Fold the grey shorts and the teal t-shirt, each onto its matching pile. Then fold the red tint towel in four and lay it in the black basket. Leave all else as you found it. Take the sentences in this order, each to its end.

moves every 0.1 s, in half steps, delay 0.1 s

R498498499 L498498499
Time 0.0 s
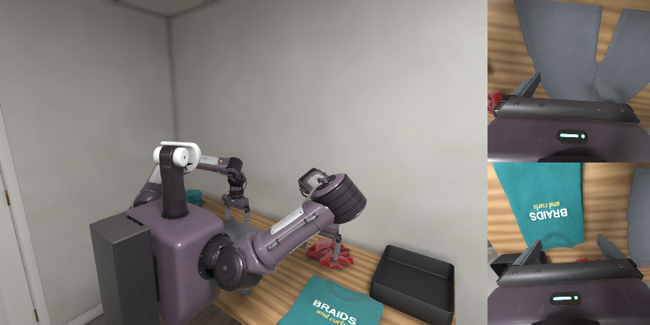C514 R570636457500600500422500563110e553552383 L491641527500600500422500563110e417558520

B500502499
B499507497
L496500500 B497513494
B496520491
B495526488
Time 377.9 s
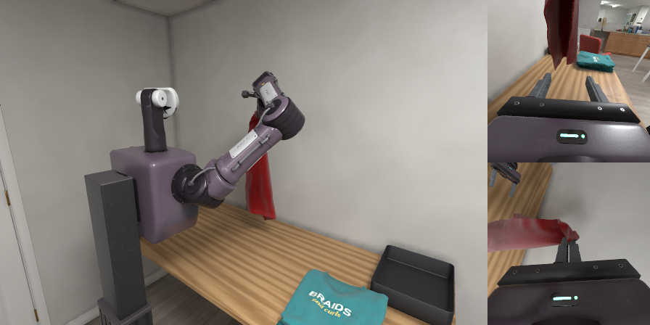C514 R517516553484550585503414551002e527511421 L470627580586514451450500413069e359570567

R497496492501494498500
R498498495 L500500496
hold
L499498497
hold
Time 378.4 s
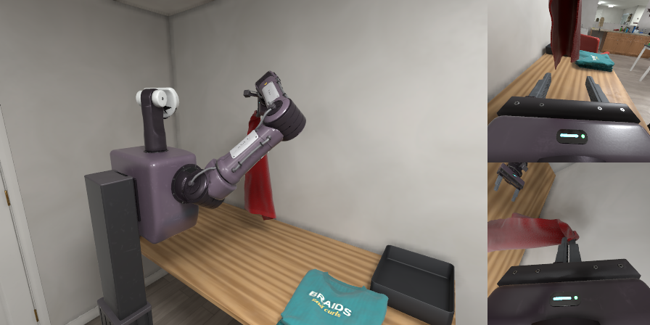C514 R516516552480550584500414551002e527511421 L471629580585514449449500414069e361571568

hold
hold
L501498498
hold
hold
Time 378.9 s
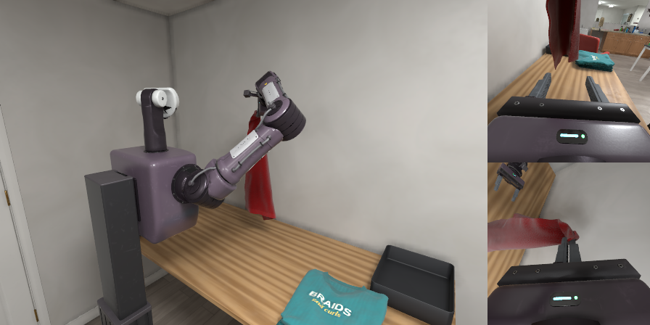C514 R517516552480550584500414551002e527511421 L471629580585514449449500414069e361572568

L499496497
hold
hold
hold
hold
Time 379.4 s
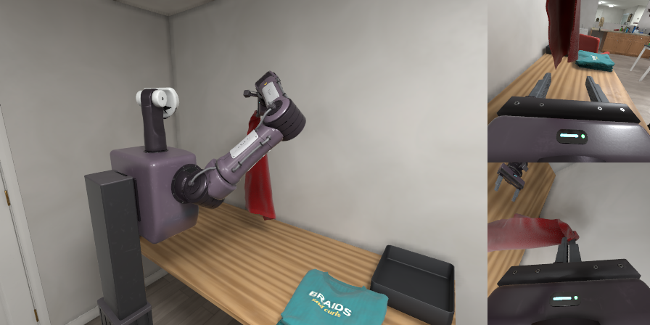C514 R517516552480550584500414551002e527511421 L471629580585514449449500414069e361571568

hold
hold
hold
hold
hold
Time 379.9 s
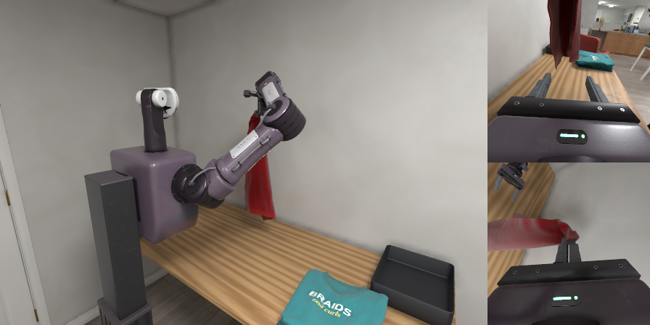C514 R517516552480550584500414551002e527511421 L471629580585514449449500414069e361571568

hold
hold
hold
hold
hold
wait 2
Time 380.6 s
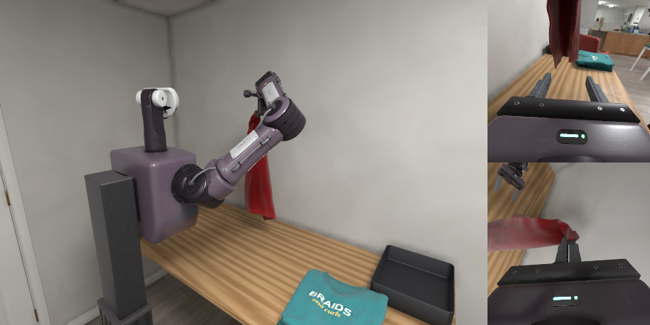C514 R517516552480550584500414551002e527511421 L471629580585514449449500414069e361571568

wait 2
L508500493500506500500
L518500487498512499496
L530500481499516497500
L538502479499520497493
L540502478496522498500
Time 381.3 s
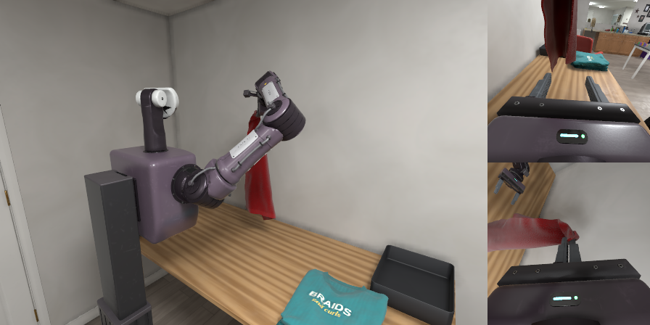C514 R517516552480550584500414551002e527511421 L476630578580512441440500420062e367574569

L540502478496522498497
L538502477499522497500
L538502477499522497496
L538502479497522496500
L538502479497522496497
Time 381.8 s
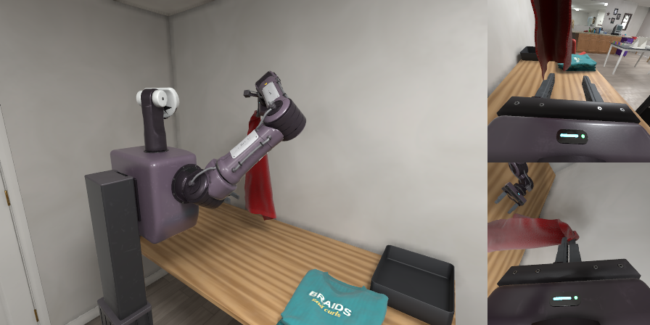C514 R517516552480550584500414551002e527511421 L487631573565509425424500435055e384581570

L538502479498522499500
L537502480498522499500
L529502483499518497500
L519500485499512497500
L509496491
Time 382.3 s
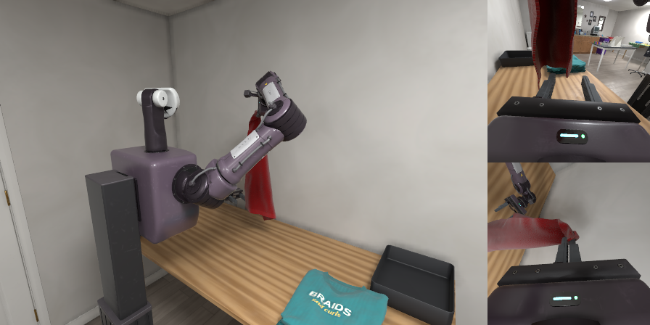C514 R517516552480550584500414551002e527511421 L497632569549506413413500451052e405589565

hold
L495498497500500500500
hold
hold
hold
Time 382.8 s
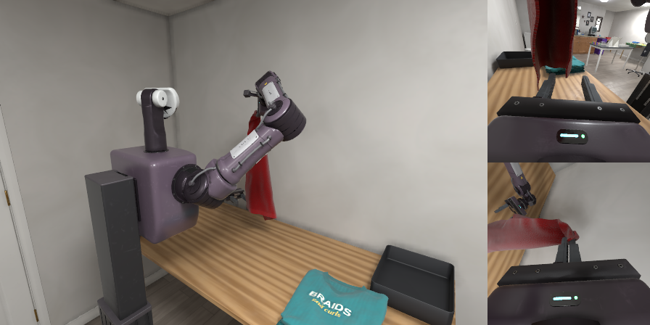C514 R517516552480550584500414551002e527511421 L498632568548505413412500452052e408590564

hold
hold
L496496494
hold
hold
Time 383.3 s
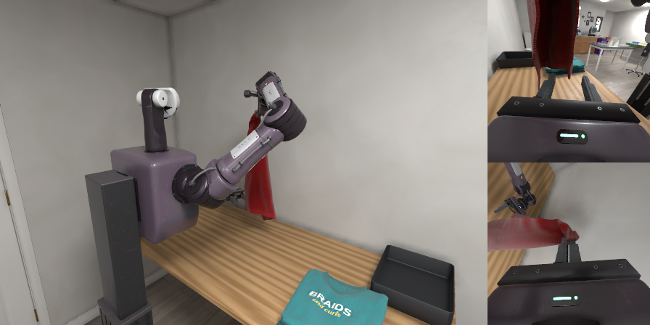C514 R517516552480550584500414551002e527511421 L498632568548505413412500452052e408590564

hold
L497498496
hold
hold
hold
hold
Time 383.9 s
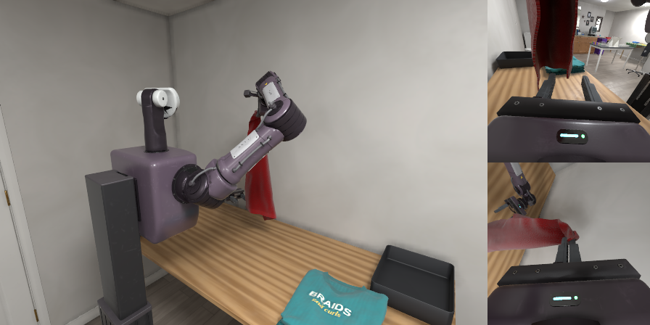C514 R517516552480550584500414551002e527511421 L498632568548505413412500452052e408590564

L497498496500500500497
L500498491
L503498486
L505498480
L508498475
L509498473500500500496
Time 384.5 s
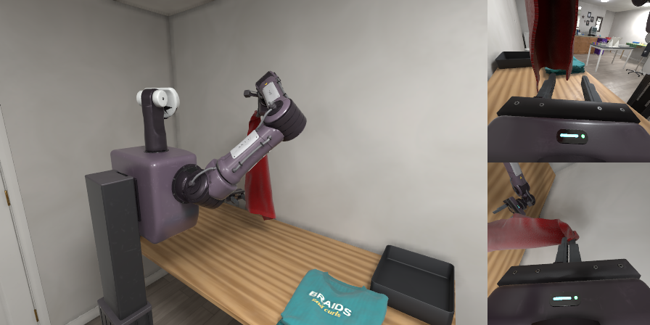C514 R517516552480550584500414551002e527511421 L499632567548505413412500452051e408590564

L511498474500500500494
L511498474
L510500471
L509500473
L510500476
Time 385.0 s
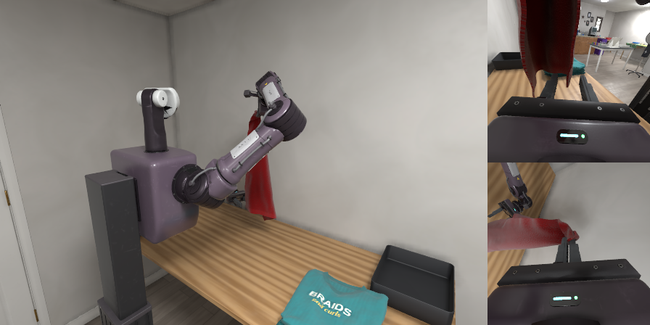C514 R517516552480550584500414551002e527511421 L503633559548505412412500452043e407589565

L508498479
L504498484500498500497
L500498491
hold
hold
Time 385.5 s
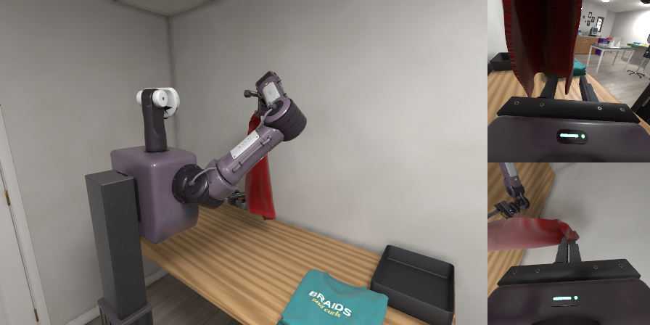C514 R517516552480550584500414551002e527511421 L505633555549505413413500451040e407588565

L499498497500500500460
hold
L497498496
hold
hold
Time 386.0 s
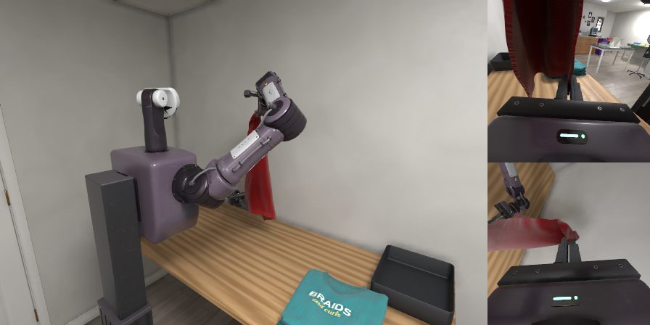C514 R517516552480550584500414551002e527511421 L505633555549505413413500451003e407588565

hold
hold
hold
hold
hold
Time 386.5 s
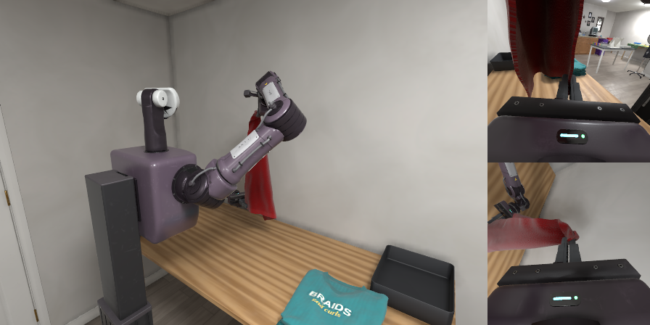C514 R517516552480550584500414551002e527511421 L505633555549505413413500451003e407588565

hold
hold
hold
R501502494502500501500 L491494504505498503500
R504504488502502501500 L482486513512496504500
R509506482502504501500 L474478525517494506500
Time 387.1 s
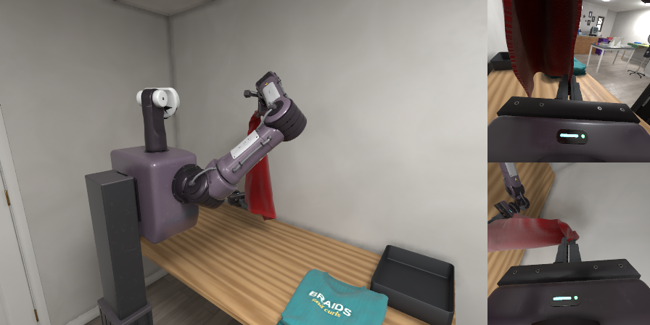C514 R517516552480550584501414551002e527512420 L504633555549507413413500450003e406587566

R511508479500506500500e502504483 L467474530521492508500
R511512479500506500500e502504483 L465472534522490509500
R509510478503504499500 L465472534522488509500
R513512478502504501500 L467472535522490509500
R515512479502506501500 L467472535522490509500
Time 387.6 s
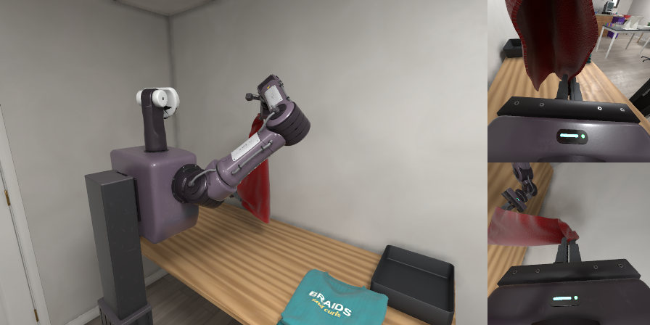C514 R520519547484549586504413550002e529514414 L496626564555526421418503443003e395568572

R515512479502506501500 L467472535522490509500
R511512479502506501500 L465472534523490507500e464438496
R511514479502506501500 L465472534525490508500e459446493
R510516480502506501500 L463472533524490510500e461450489
R512520481502506501500 L461472534522490509500e463458488
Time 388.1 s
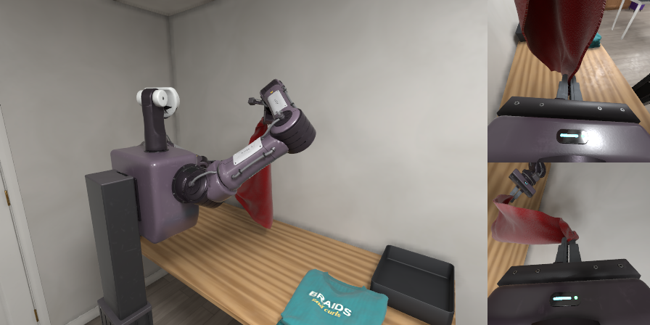C514 R525523542488547587508413548002e531518408 L487619574559547435423510437003e384548572

R513524482503506499500 L461470534522490509500e462464487
R514528480502506501500 L459470533522490509500e464468487
R514528480502506501500 L458468535522490509500e464474487
R513532482502506501500 L456470534524488510500e464480487
R511536483502506501500 L455470531524488510500e467484486
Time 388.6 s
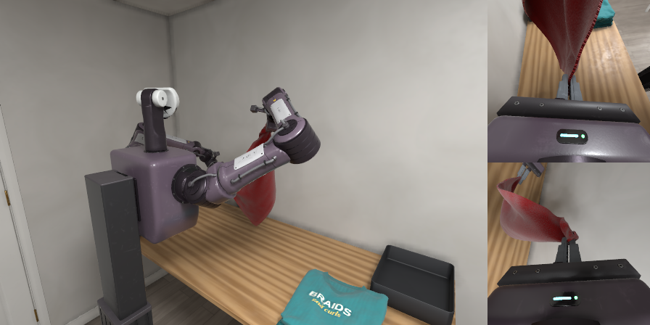C514 R529530538493546589511412546002e533524403 L476611584560565453428517432003e372538567

R511538483502506501500 L456470530522490509500e469490487
R511538483502506501500 L457470528522490509500e472496488
R509540487502506501500 L462472528521490511500e476494490
R506542487502506501500 L465474525521490511500e479496492
R504544491502506501500 L470474521521490508500e483500494
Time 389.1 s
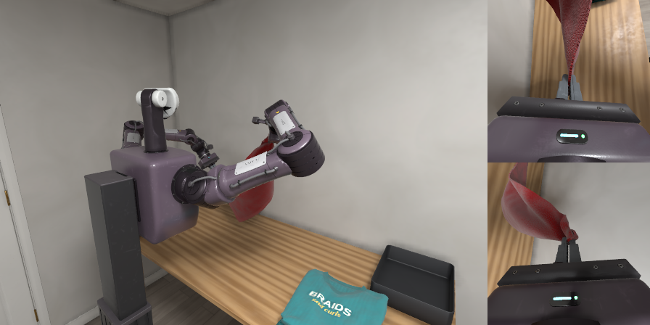C514 R532541534497545589515412545002e534530398 L464603593557578475434526430003e361536563

R502544492502506501500 L473474518519492507500e485502495
R502546492502506501500 L476476517517492506500e488504496
R502550492504506502500 L477478515517492506500e492506498
R502554492504504502500 L478476513517492506500e492506498
R502556492502504501500 L480476513517492506500e496506500
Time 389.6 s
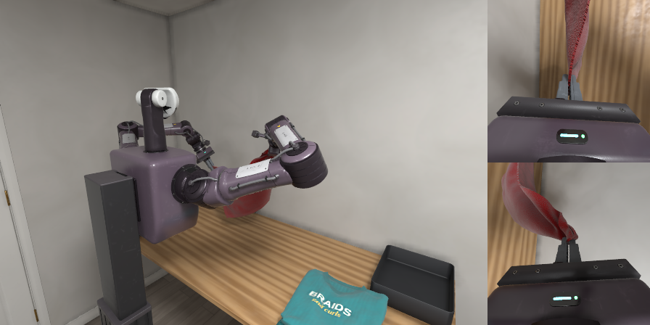C514 R533555532502543590518411542002e536537395 L456597599553585494437534430003e355537561

R499556493502504501500 L482478513517492506500e497506501
R499558493502506501500 L480480513517492506500e497506501
R498558495502506501500e509528500 L480478513517492506500e498500499
R501558494502506501500 L481478511517492506500
R502558492502506501500 L481478511517492506500
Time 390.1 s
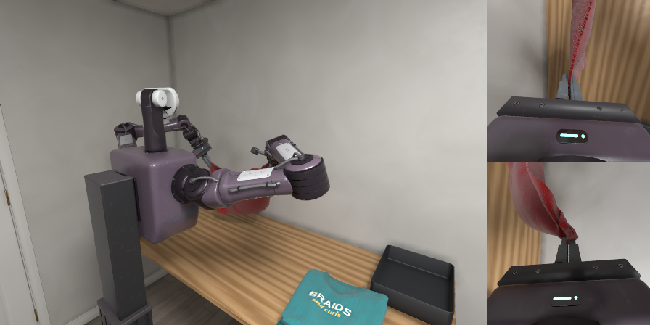C514 R533571531506542590521411540002e538544393 L451591603547588511440541431003e353539560

R501556494502504501500 L481478511517492506500
R501546494502504501500e505522503 L484480510513494504500
R500530496e505518503 L487486507510496503500
R498514495 L493494501
L496496498
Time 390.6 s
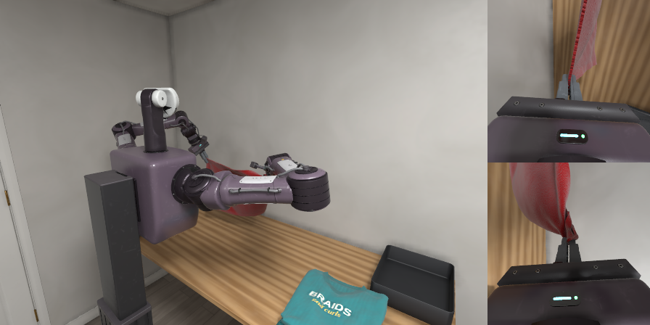C514 R534585530509541591523411539002e539550392 L447586606541588524442546433003e351537559

hold
R498498499
hold
hold
hold
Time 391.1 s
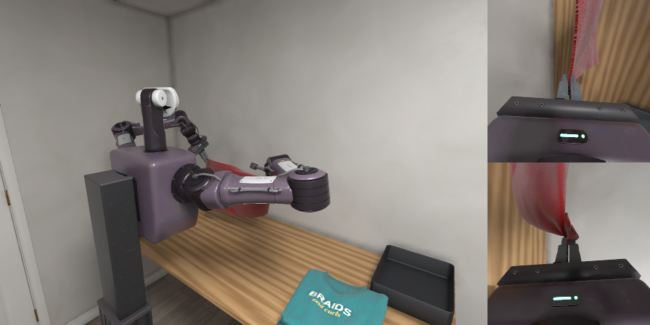C514 R534586530509541591523411539002e539550392 L446586606541588526442547433003e351537559

R498498499 L500500500
hold
hold
hold
hold
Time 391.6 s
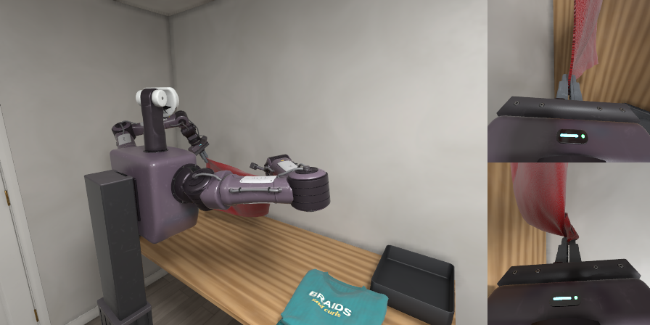C514 R534586531509541591523411539002e539550392 L447586607541588526442547433003e351537559

hold
hold
hold
hold
hold
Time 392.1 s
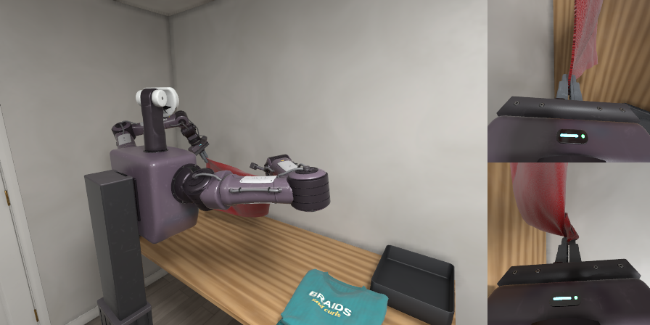C514 R534586531509541591523411539002e539550392 L447586607541588526442547433003e351537559

hold
hold
hold
hold
hold
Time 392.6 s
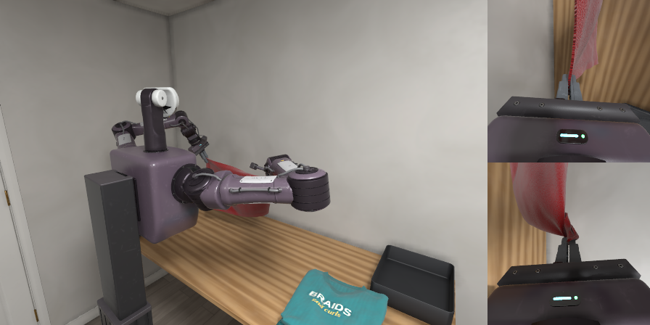C514 R534586531509541591523411539002e539550392 L447586607541588526442547433003e351537559

hold
R499498497496500507500 L497498496
R498500495493500514500 L496500494
R496502494487502522500 L496502494499500502500
R496502494482502527500 L496502496
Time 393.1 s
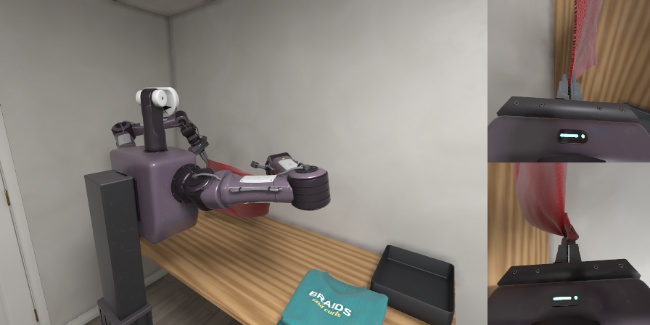C514 R534586530507545589527413541002e539550393 L446586606541588526442547433003e351537559

R496504494481500529500 L496502496
R496504494481500529500 L495502493
R497504492480500530500 L495502493499498502500
R497502492480500530500 L495502493
R495502493481500529500 L495502493
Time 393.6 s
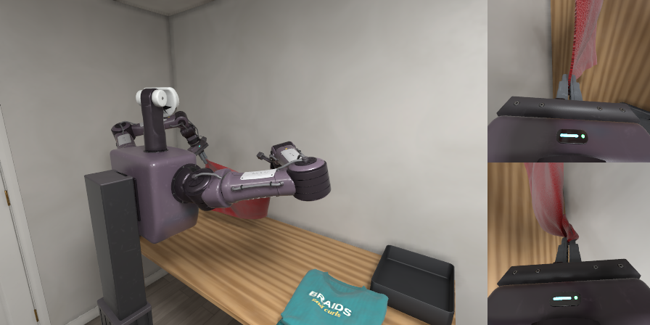C514 R533587529493560580549432555002e540545398 L445587605539589525441545432003e351537559

R495504493481500529500e503476526 L495502493500500500500
R495504493479498528500e504480531 L495502493497500501500
R496502491479498528500e504482531 L495504493
R496504491478498527500 L495504493499500502500
R496504491478498527500 L493504492
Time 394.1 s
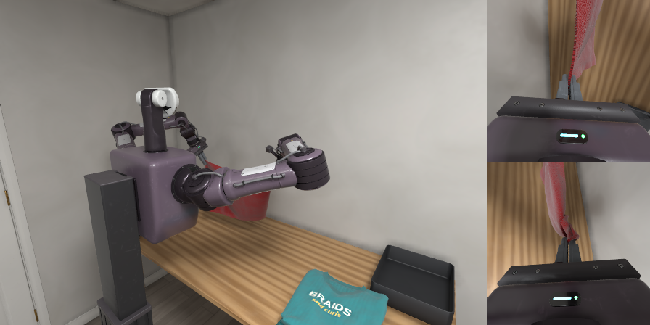C514 R532589528474570567563460566002e541540404 L445588604538589523441543432003e350538559

R496504491478498527500 L493504492499500502500
R494504490478498527500 L493504492
R493504492478498527500 L493504492497500501500
R494506490478498527500 L493504492
R494506490478496527500 L493504492499500502500
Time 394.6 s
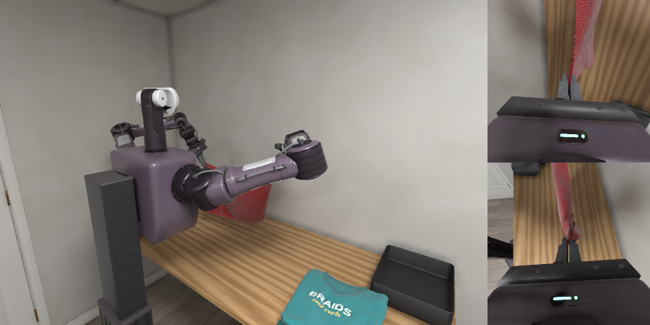C514 R531590526454574550568492573002e542537414 L443590602537590522440541431003e350539559

R496504491478498527500 L493504492499500502500
R496506491478498527500 L494502490
R494504490479498525500 L494504490499500502500
R494504490477498524500 L493504492
R495504488475500523500 L493504492497500501500
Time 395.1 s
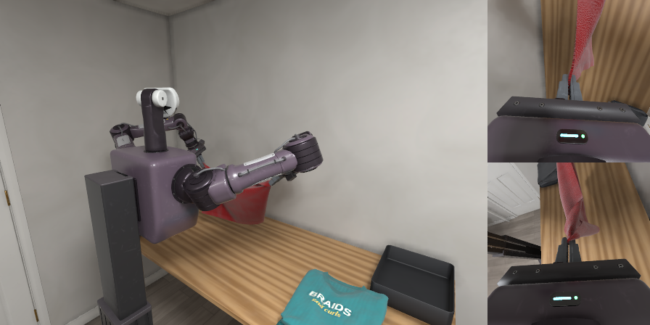C514 R530592524435569533564525573002e542536426 L442592601536591521440539431003e349540559

R495506488475500523500 L493504492497500501500
R494506490475500523500 L494504490496500503500
R494506490473500522500 L494504490
R495506488473500522500 L496504491499500502500
R495506488474500525500 L493504492499500502500
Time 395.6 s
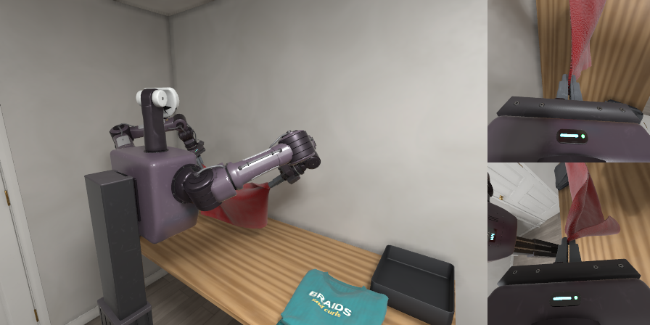C514 R529594522421559517555556562002e539534440 L440593599534592519439537430003e348540559

R495504488474500525500 L494504490
R494504490475500523500 L494504490497500501500
R494504490476500521500e493518537 L494504490
R496504491479500519500e497522523 L495502493499500502500
R498502490485500513500e500520518 L496500494499500502500
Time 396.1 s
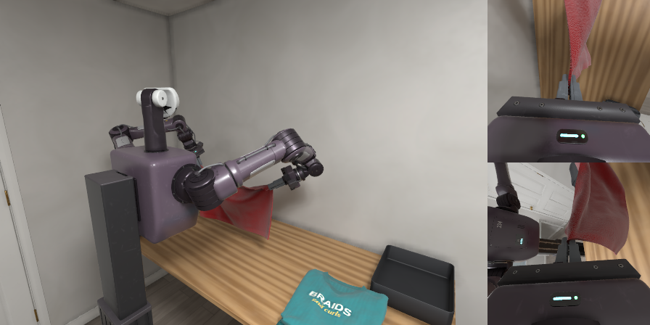C514 R528595520410543504540580545002e536535452 L439595598533593517439535429003e347541558

R499500493492500507500
L498498495
hold
hold
hold
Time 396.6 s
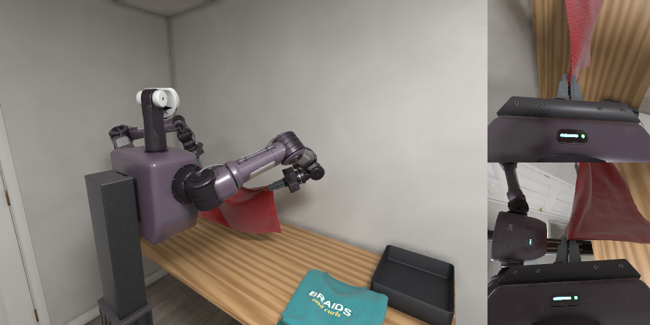C514 R528595520407537501535585539002e536537454 L438596597533593517438534429003e347542558

hold
R498500495
hold
hold
R500498496
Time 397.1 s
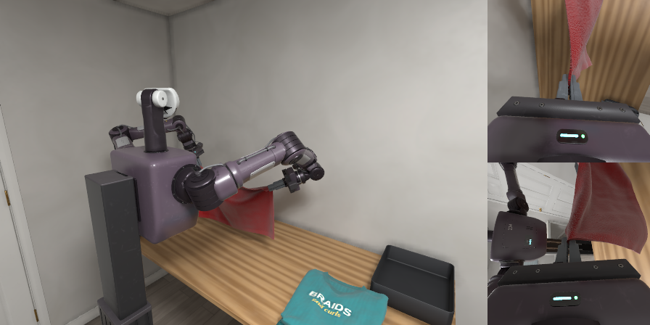C514 R527596519407538501535585539002e536537454 L438596597533593517438534429003e347542558

hold
hold
hold
hold
hold
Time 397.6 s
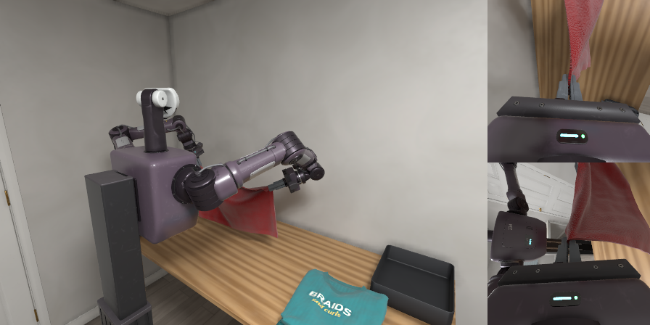C514 R528596519407538501535585539002e536537454 L438596597533593517438534429003e347542558

hold
hold
hold
hold
hold
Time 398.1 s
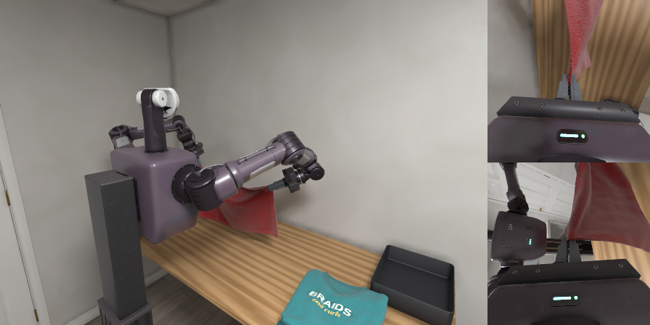C514 R528596519407538501535585539002e536537454 L438596597533593517438534429003e347542558

hold
hold
hold
hold
hold
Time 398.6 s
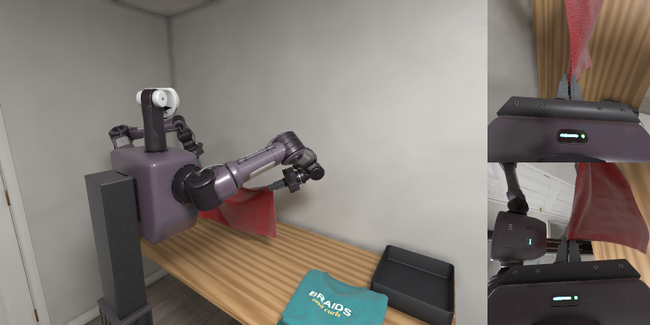C514 R528596519407538501535585539002e536537454 L438596597533593517438534429003e347542558

hold
hold
hold
hold
hold
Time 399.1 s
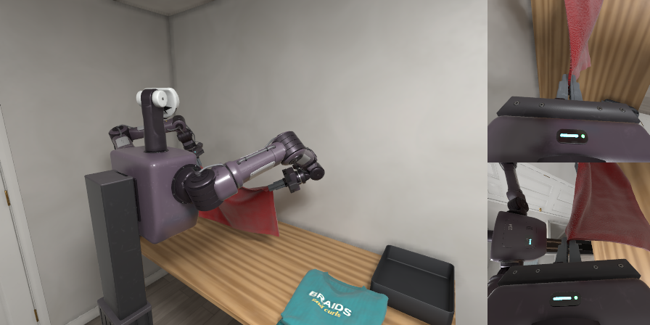C514 R528596519407538501535585539002e536537454 L438596597533593517438534429003e347542558

hold
hold
hold
hold
R495500493 L496498496503498499500
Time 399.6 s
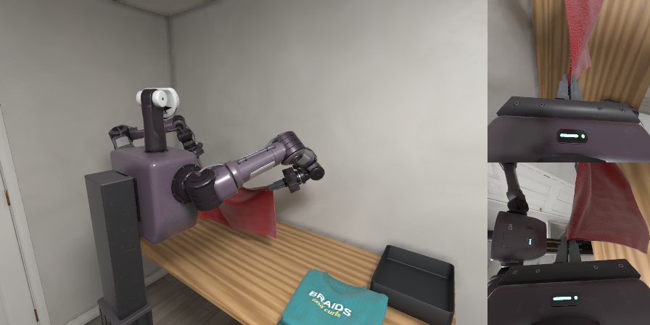C514 R528596519407538501535585539002e536537454 L438596597533593517438534429003e347542558

R489502490 L487500494505496498500
R486502488503500499500e506502483 L479502492508494497500
R480500486504500497500e510500476 L475502492511494496500
R479500483 L471502490511494496500
R479504483503500499500 L471502490511492496500
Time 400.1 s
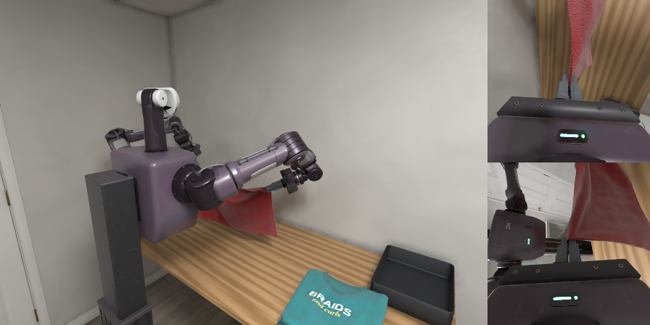C514 R525596518408539502536584541002e538536449 L434596596534591524442540429003e342546556

R482504487 L474504494512492495500
R482504487503500499500 L477504493512492495500
R483504485 L478504491511492496500
R485504486501500498500 L480504490511492496500
R487506485501500498500 L484506487511494496500
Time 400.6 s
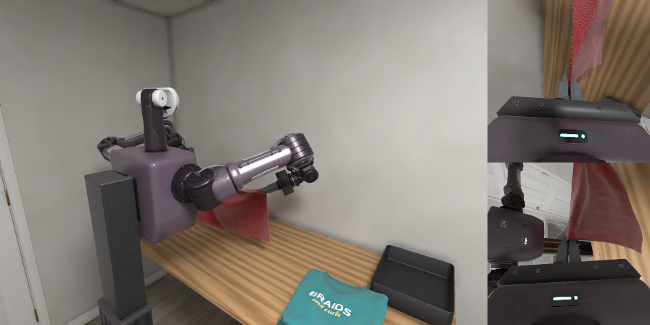C514 R520598514408540502537583542002e540537442 L427598594535587535449549430003e335557552

R487508485503500499500 L487508487508496497500
R487512485 L489510486
R489516486 L490514484
R491518487e502510501 L489516486e490508488
R493520487e504514506 L492518489e490504488
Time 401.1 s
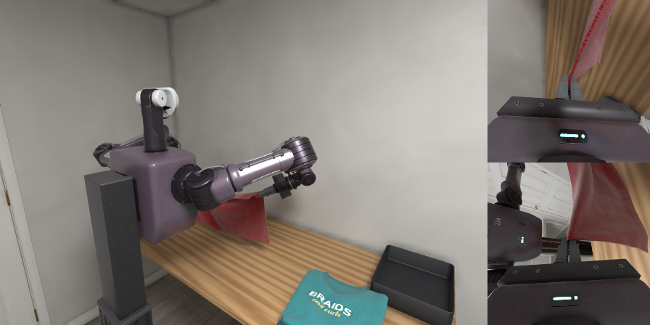C514 R516601511409541503538582544002e542539438 L424601591535584541452554431003e331564548

R495520493501500498500 L495520493
R498522499504500497500 L500520500499500502500
R504522504504500496500 L506522505496500503500
R512524508504500496500 L511524510
R514526512507500495500 L513524511497500501500
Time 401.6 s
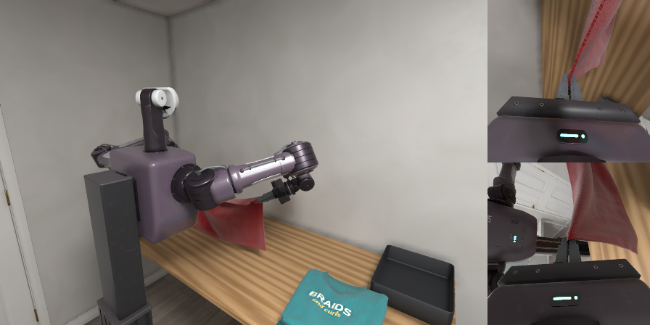C514 R516607510410542504539580545002e543542438 L423607591534585540451552430003e330564547

R513526513507500495500 L513524513496500503500
R515524514505500494500 L515524514496500504500
R515526514504500491500 L515524514496500504500
R518526518505500489500 L516524517496500504500
R520526519505500489500 L520526519496500504500
